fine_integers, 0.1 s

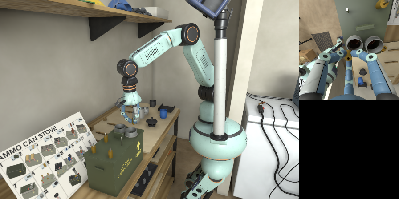R 309 381 265, -5 -6 -100, 77 -64 0, 12, tips 0 -15 146, 11 7 146, -12 6 145. Base. Camera -66 1107 659, 35 -87 -34, -93 -37 0
30874,38096,26461,28136,13215,-1172,1181,0,-1479,14617,1129,653,14622,-1228,646,14534,0,0,0

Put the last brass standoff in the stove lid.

31189,43249,27661,28564,12518,-1139,25,0,-355,14095,-70,-206,13919,-198,-103,13930,-20,2,1
